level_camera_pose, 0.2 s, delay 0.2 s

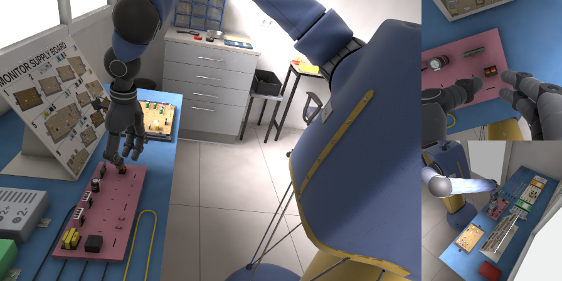R -157 462 582, 0 100 4, 32 -4 95, 25, tips 0 -24 176, 15 23 178, -15 23 178. Camera 531, 9 53 84, 99 -17 0
R461616395500600504532496595025t500500500i500500500m500500500

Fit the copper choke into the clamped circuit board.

R461620395500600504532497595025
